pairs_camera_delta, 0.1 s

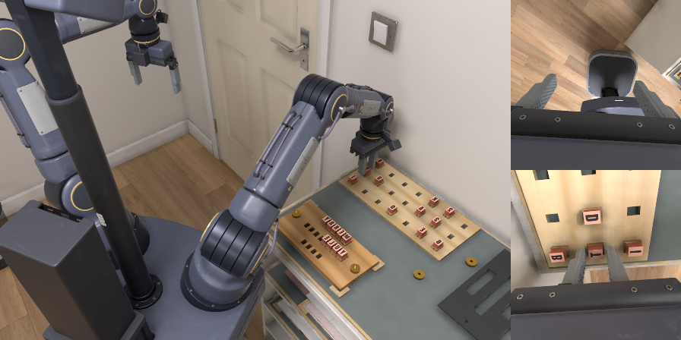R 327 -9 1355, 5 73 69, -81 43 -40, 29. L -258 -227 1214, 5 73 68, 91 25 -33, 110. Base. Camera 984, -5 -73 -68

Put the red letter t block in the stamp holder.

R: position x=+0 y=+4 z=+3 | L: position x=+0 y=+0 z=+0 rotation rx=+0.1 ry=+0.0 rz=+0.0 | base forward=+0 left=+0 turn_left=+0.0
